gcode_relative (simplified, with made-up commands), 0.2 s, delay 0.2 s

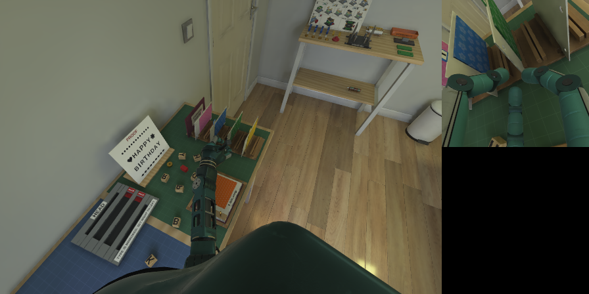R 410 -490 83, 22 -84 -50, -54 32 -78, 19, tips 0 -18 152, 16 9 152, -16 9 153. Base. Head -52 52. Camera 77 -58 768, 39 -49 -78, -78 -62 0

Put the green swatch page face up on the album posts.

G91 G1 X3.5 Y-11.2 Z-6.0 A0.0 B0.0 C0.0 S13.1
M100 (thumb) 0.0 4.8 0.2
M100 (index) -3.1 -2.5 0.9
M100 (middle) 5.0 -2.8 0.0
